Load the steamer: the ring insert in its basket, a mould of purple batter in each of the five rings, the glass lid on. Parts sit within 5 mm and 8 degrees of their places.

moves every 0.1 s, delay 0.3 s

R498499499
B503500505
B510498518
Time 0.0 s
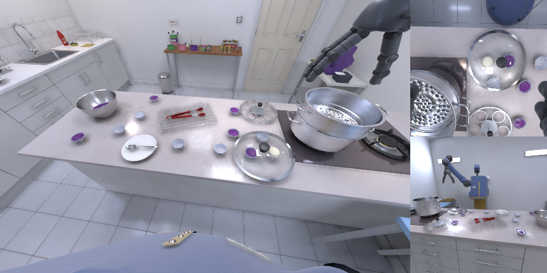C548 R603542354499600500402499519153t500408677i515590678m485590678e649447253 E510548

B519497535
B527496551
R499501504 B532496562
B535496567
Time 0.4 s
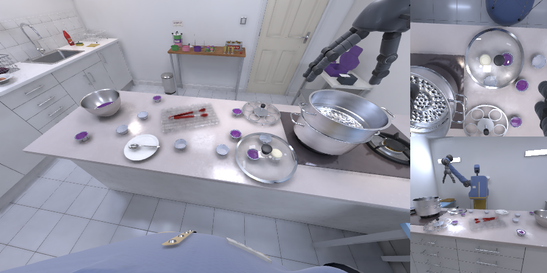C547 R603542355499600501402499519153t500408677i515590678m485590678e649447255 E510548

B535496566
B532496560
B526497549
B517498532
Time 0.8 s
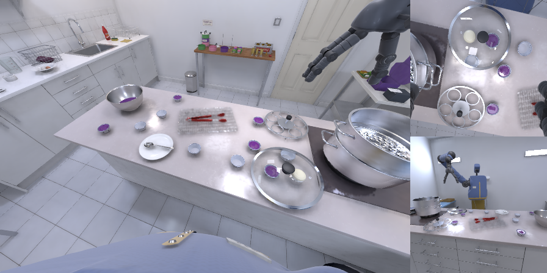C548 R602543354499600500402499519153t500408677i515590678m485590678e648447253 E510548

B508499515
hold
hold
hold
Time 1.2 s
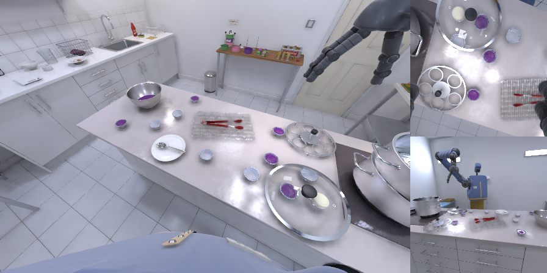C548 R602542352499600500402500519153t500408677i515590678m485590678e649447250 E510548

hold
hold
hold
hold
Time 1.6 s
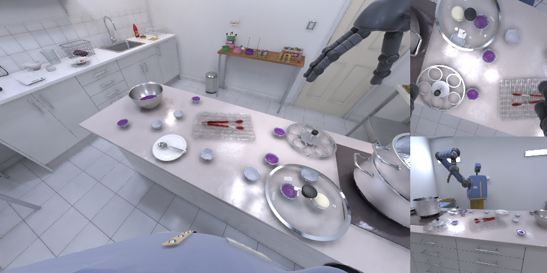C548 R603542354499600500402499519153t500408677i515590678m485590678e649447253 E510548

hold
R502503500500503500500t500508500i500492500m500492500
R506509504500506500500t500512500i500488500m500488500
R512516509500511500500t500511500i500489500m500489500
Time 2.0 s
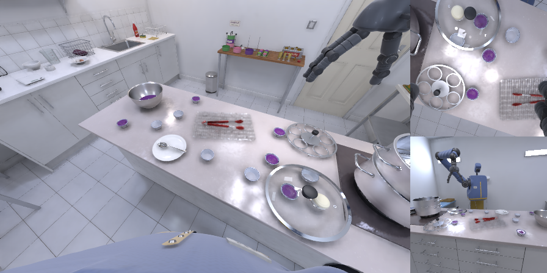C548 R603542353499600500402499519153t500408677i515590678m485590678e649447252 E510548

R516521511500514500500t500509499i500490499m500490499
R519525511500517500500t500507500i500489500m500489500
R521526512500518499500t500506500i500489500m500489500
R521526512500519499500t500506500i500488500m500488500
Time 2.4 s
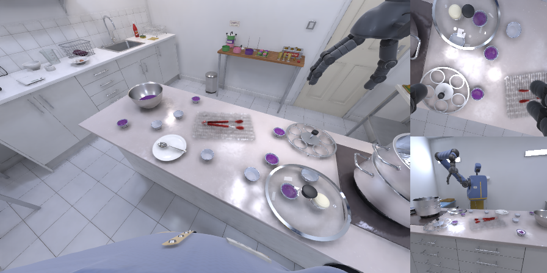C548 R608549357499600499406499533133t500421677i515576678m485576678e652451256 E510548

R521526512501518499500t500507500i500489500m500489500
R521527512501518499500t500507500i500489500m500489500e516522511
R521527512501519499500t500508500i500489500m500489500
R521527513501519499500t500508500i500488500m500488500
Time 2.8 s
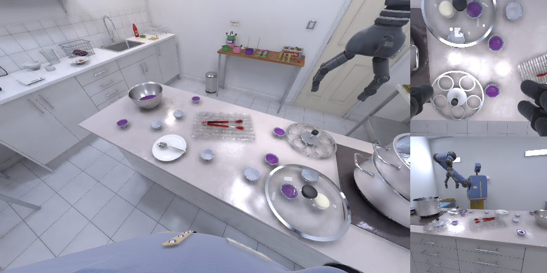C548 R619562363499600499420500560107t500431677i515561678m485561678e656457261 E510548

R521527513501518500500t500509500i500488500m500488500
R521526512501518500500t500509500i500488500m500488500
R521526512501518499500t500510500i500488500m500488500
R521526512500518499500t500509500i500495500m500495500
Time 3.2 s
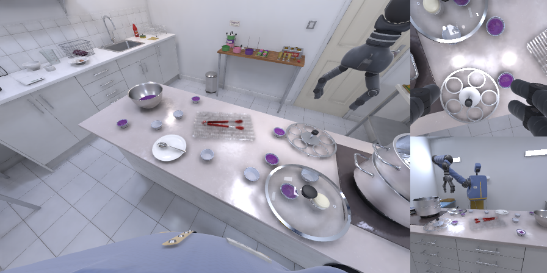C548 R628575369499600499439500579084t500441677i515547678m485547678e660465266 E510548

R521527513500518499500t500511500i500495500m500495500
R521527513501519499500t500511500
R521527512501519499500t500507500i500499500m500499500
R521526512501518499500t500507499i500493499m500493499e510524512
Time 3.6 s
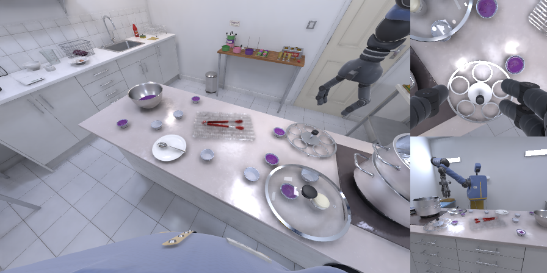C548 R638587375499600499463501593063t500453677i515539678m485539678e663472271 E510548

R521526512501518500500t500503500i500499500m500499500e509524513
R521527513501518500500t500508499i500494499m500494499e507522513
R520527512501518499500t500502500i500502500m500502500e506521514
R519528511501518499500
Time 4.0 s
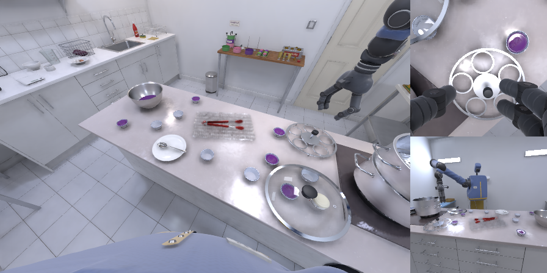C548 R646597380499600499486501599052t500460677i515534678m485534678e666480276 E510548

R518529511501518499500
R516532509501517499500
R514535508501514499500
R511539506501508499500
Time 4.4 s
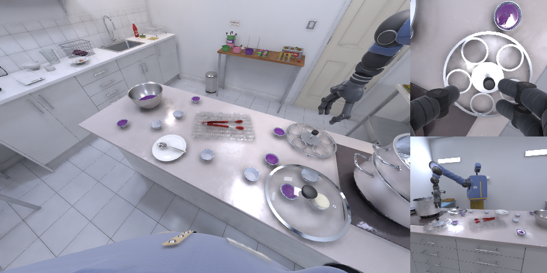C548 R655610385499600499513501599051t500463677i515536678m485536678e668488282 E510548

R507540504
R504533502
R501522500501500500500
R499510499
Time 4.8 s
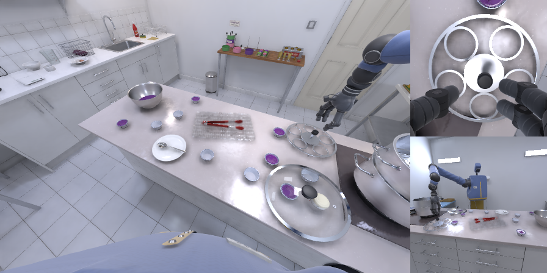C548 R660627388500600499526501597051t500462677i515536678m485536678e669497287 E510548

hold
R498498499
hold
hold
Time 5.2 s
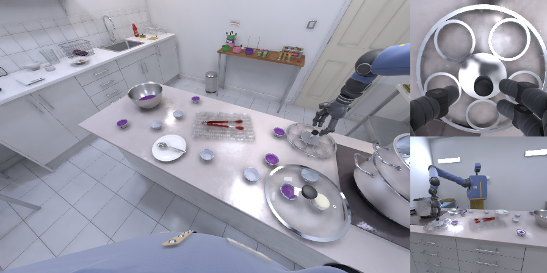C548 R661633388500600500526500597051t500462677i515536678m485536678e670500289 E510548

hold
R498498499
R497497499
hold
R498497499
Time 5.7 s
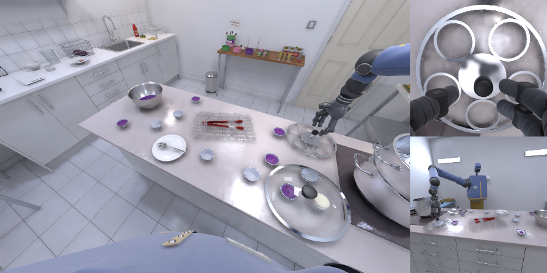C548 R661633388500600500526500597051t500462677i515536678m485536678e670500289 E510548

hold
hold
R500503500t500505500i500495500m500495500
R501508501
R501514502t500505500
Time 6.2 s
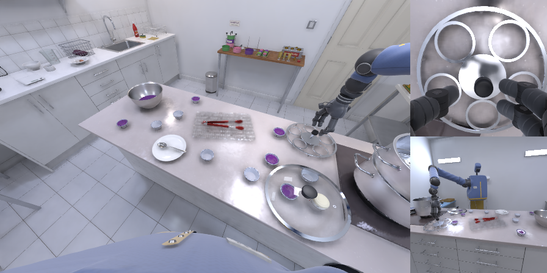C548 R660633389500600500526500597051t500462677i515536678m485536678e670500289 E510548

R501516503t500505500i500495500m500495500
R500515501t500505500i500496500m500496500
R499511499t500505500i500496500m500496500
R499504499t500505500i500496500m500496500
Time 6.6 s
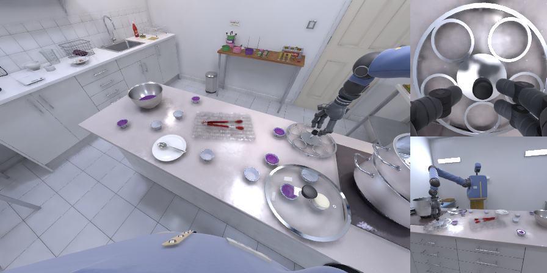C548 R661639390500600500526500597040t500468676i515531678m485531678e670503291 E510548

Rt500505500i500496500m500496500
R498498499t500505500i500496500m500496500
Rt500505500i500496500m500496500
Rt500505500i500496500m500496500
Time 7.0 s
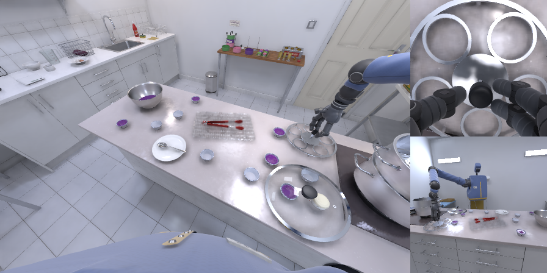C548 R662642390500600500526500597029t500475676i515526678m485526678e670504292 E510548

Rt500499500i500496500m500496500
Rt500503499i500498500m500499500
Rt500509497i500495498m500495498
Rt500515495i500491497m500491497
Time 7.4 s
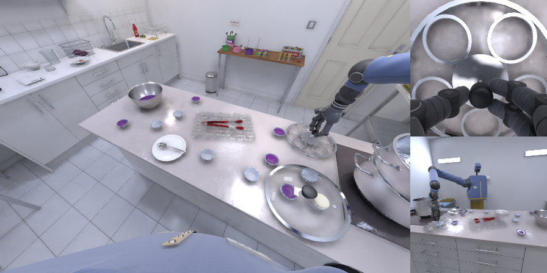C548 R661642390500600500526500597021t500479677i515522678m485522678e670504292 E510548

Rt500516494i500490496m500490496
Ri500489496m500489496
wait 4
R499497499
R499491499
R499482499e500499499
R498468500
R499456499
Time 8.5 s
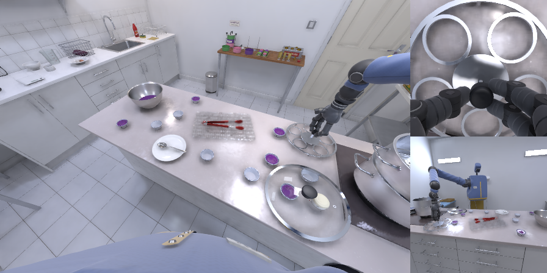C548 R662642390500600500526500597020t500479676i515522678m485522678e670504292 E510548

R499448499
R499447499
R498449500
R499454500
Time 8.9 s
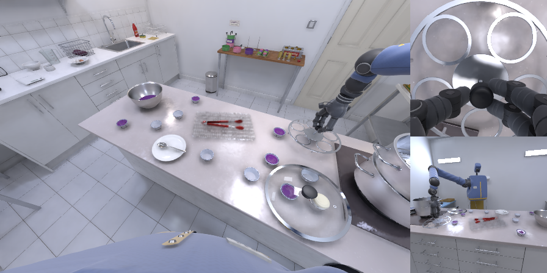C548 R661628390500600500526500597020t500479676i515522678m485522678e669497287 E510548

R499464500
R499476499
R499487499
hold
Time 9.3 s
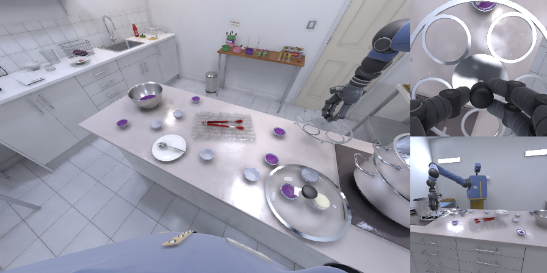C548 R662609390500600500526500597020t500479676i515522678m485522678e667488284 E510548

hold
hold
hold
hold
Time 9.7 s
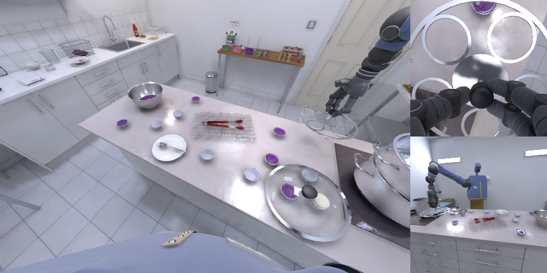C548 R662605390500600500526500597020t500479676i515522678m485522678e666486284 E510548

R497497498
hold
hold
hold
R499490498
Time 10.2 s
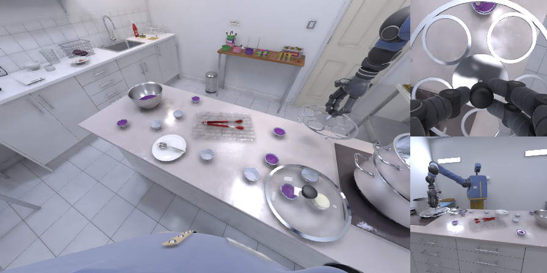C548 R661605390500600500526500597020t500479676i515522678m485522678e666486283 E510548

R499481496e500498498
R500467493e499493494
R500458490e492480492
R501449488e486468490
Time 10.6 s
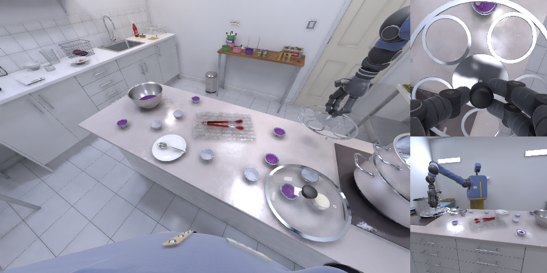C548 R661603389500600500526500597020t500479676i515522678m485522678e666485282 E510548

R500447486e487470488
R502450479499499500500
R505457470
R508468460
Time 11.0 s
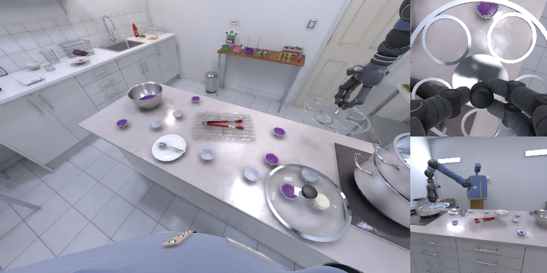C548 R662585385500600500526500597020t500479676i515522678m485522678e662474275 E510548

R509479452
R510489447
R510495447
R509499447499499500500
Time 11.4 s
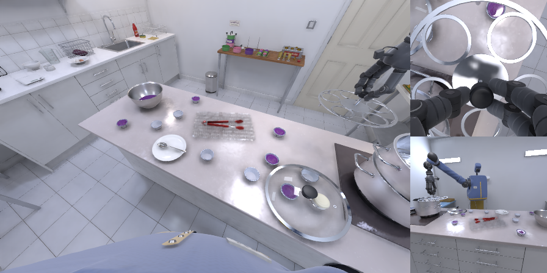C548 R665570372500600500525500597020t500479676i515522678m485522678e666469259 E510548

R508499447
R508499449e514514455
R508498452e507507458
R507498454e502502460
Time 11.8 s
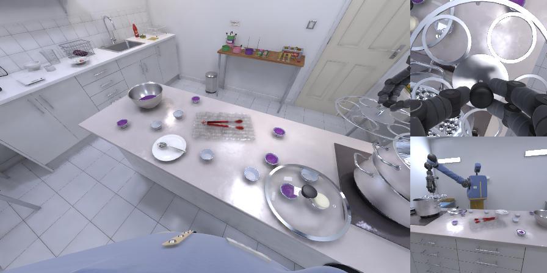C548 R669568350500600501524500597020t500479676i515522678m485522678e673474238 E510548

R507498455e500500461
R507498457e498499461
R507498458e495497462
R507498459499499500500e488487464
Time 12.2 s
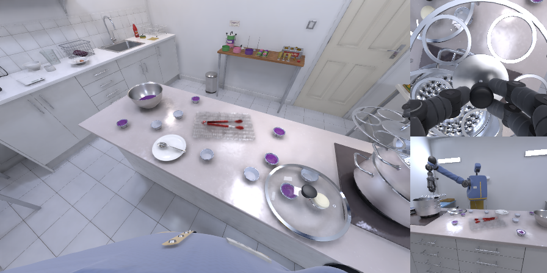C548 R673568331500600501524500597020t500479676i515522678m485522678e675476219 E510548

R505497467e483479471
R503497477e483479482
R500498488e490489492
Re497497498
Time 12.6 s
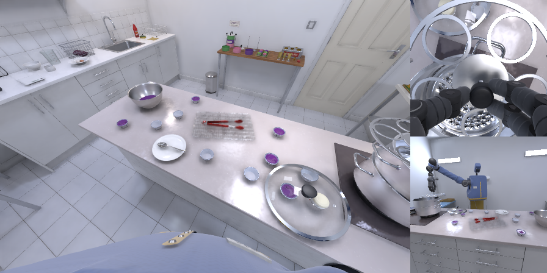C548 R676569314499600500523500597020t500479676i515522678m485522678e670472204 E510548

hold
hold
hold
hold
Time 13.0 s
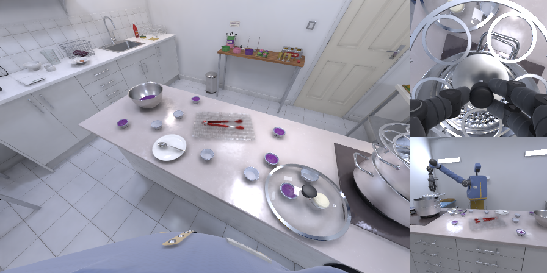C548 R677569310500600500523500597020t500479676i515522678m485522678e668468202 E510548

R506497497e495492500
R515498495e487481501
R528498492501500499500e480474502
R539499489e486483501
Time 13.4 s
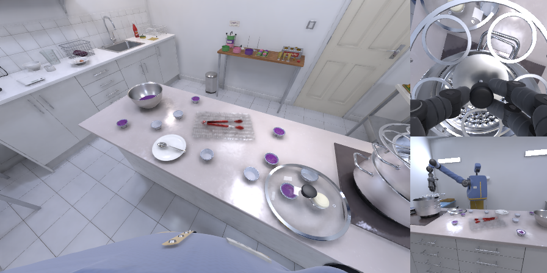C548 R678569310500600500523500597020t500479676i515522678m485522678e666467201 E510548

R546500487e498497500
R547506487e507507501
R535521490e513515502
R518536494e518523502
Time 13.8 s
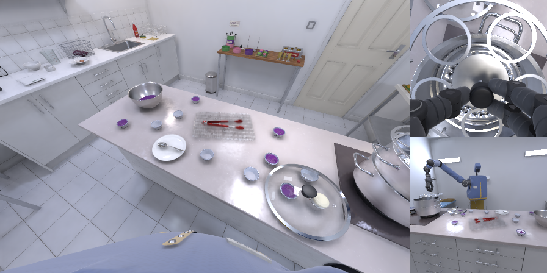C548 R692569307500600500523500597020t500479676i515522678m485522678e661459202 E510548

R504544497e520527502
R498544499e519526503
R497538499e517523503
R498529499e514520503
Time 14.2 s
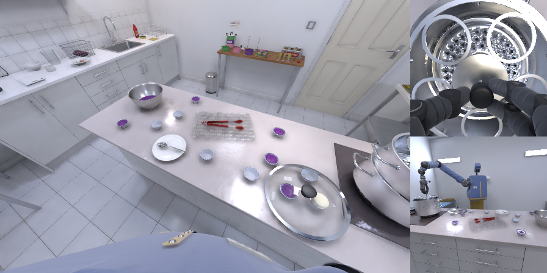C548 R704583303500600500523500597020t500479676i515522678m485522677e666467202 E510548

R498522499e511516502
R497518499e509514503
R498514499e508512503
R498512499e507511502
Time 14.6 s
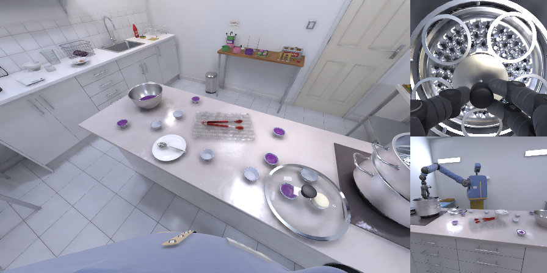C548 R704598303500600500523500597020t500479676i515522678m485522678e672474203 E510548

R499506500
hold
R499497499
hold
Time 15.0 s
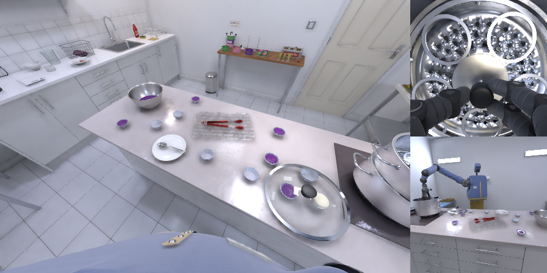C548 R704604303500600500523500597020t500479676i515522678m485522678e674477204 E510548

R498498499t500511496i500491497m500492498
R498499499t500504499i500497499m500497499
R499500499t500499500i500501500m500501500
Rt500498500i500502500m500502500
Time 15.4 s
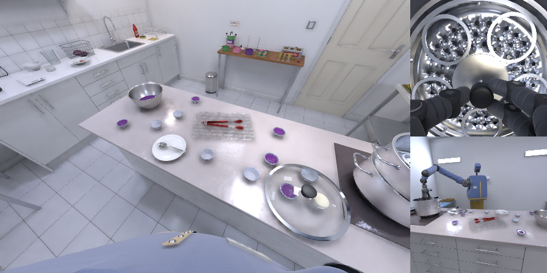C548 R704604303500600500523500597020t500479676i515522678m485522678e674477204 E510548

Rt500497500i500503500m500503500
Rt500496500i500504500m500504500
R498498499t500486500i500513500m500513500
R498492499t500480500i500519500m500520500
R498485499t500475500i500525500m500525500
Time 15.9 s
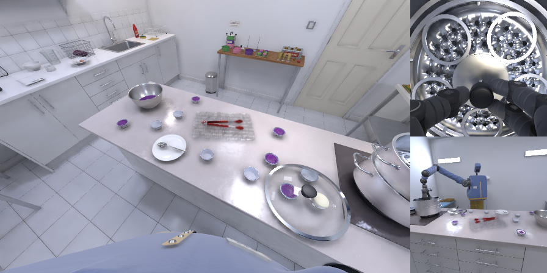C548 R704604303500600500523500597026t500476677i515525678m485524678e674478204 E510548

R499475500t500474500i500526500m500526500
R499468500i500517500m500517500
R498464499
R498465499e489484500
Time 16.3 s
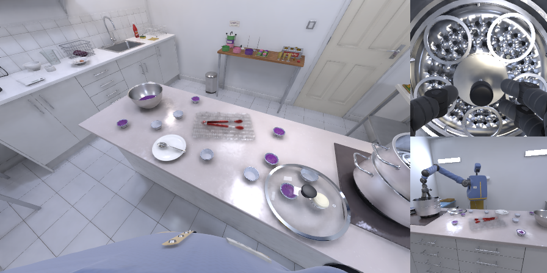C548 R704601303500600500523500597071t500453677i515547678m485546678e672475203 E510548

R498472499500501500500e491487501
R499481499
R499490499500500500500
hold
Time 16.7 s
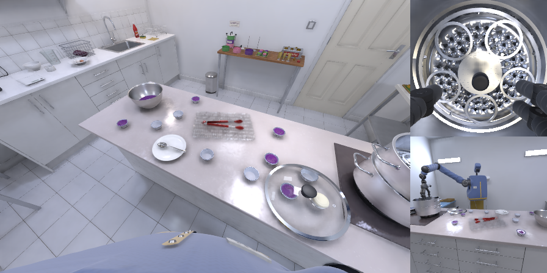C548 R704585303501600501523499597098t500439677i515559678m485559678e667468202 E510548

hold
hold
B500500501
B502504505
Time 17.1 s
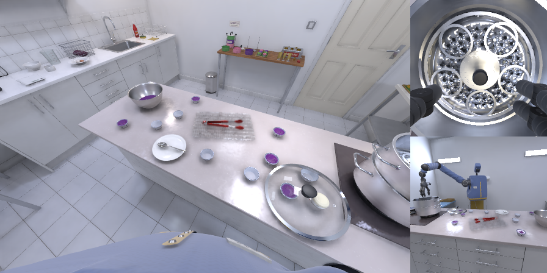C548 R704583303501600501523499597098t500439677i515559678m485559678e666467202 E510548

B505511512
B508519521
B511527531
B514535539
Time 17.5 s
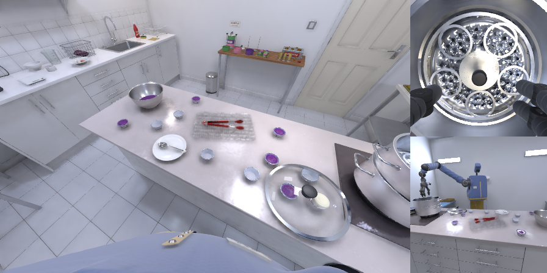C547 R704584304500600501523499597098t500439677i515559678m485559678e665467203 E510548

B516543547
B518549554
B520554561
B522559567
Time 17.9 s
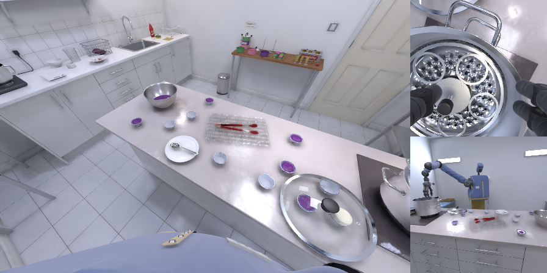C547 R703583304500600501523499597098t500439677i515559678m485559678e665466202 E510548

B523563571
B524566573
B525568576
B525569577
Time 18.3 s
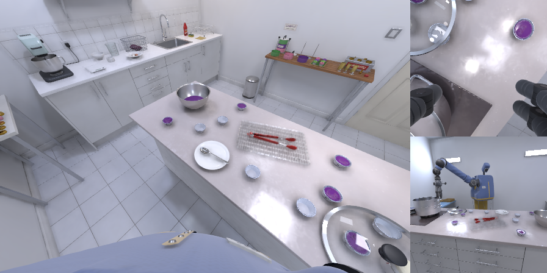C548 R703583304500600501523499597098t500439677i515559678m485559678e663466209 E510548

B524569577
B524567575
R499498498 B523565572
B522561568
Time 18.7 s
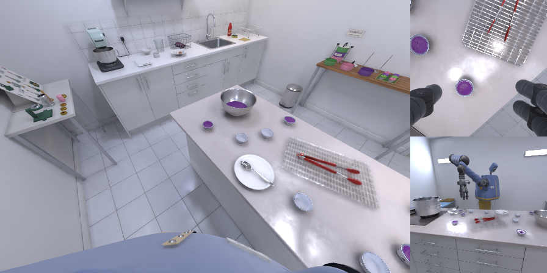C548 R704583303501600500523500597098t500439677i515559678m485559678e663466208 E510548

B521556563
B519551558
B517546551
B514538543
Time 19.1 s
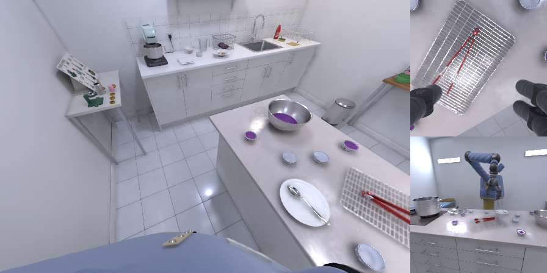C548 R704583303501600500523500597098t500439677i515559678m485559678e664466206 E510548

B512531535
B509523526
B506515516
B503506507
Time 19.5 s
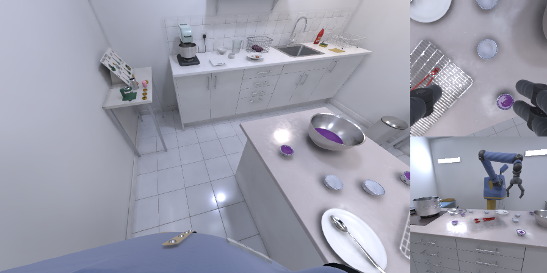C548 R705583303501600500523500597098t500439677i515559678m485559678e666467203 E510548

hold
hold
hold
hold
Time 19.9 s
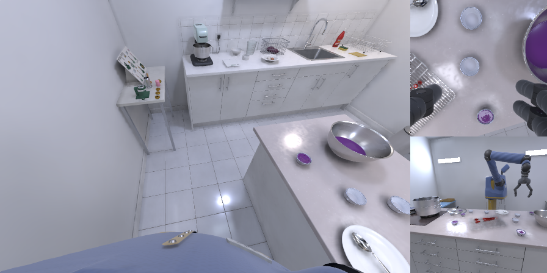C548 R705583303501600500523499597098t500439677i515559678m485559678e667467201 E510548

R490500505
R484504509
R475510515500499500500
R467514520500498500500
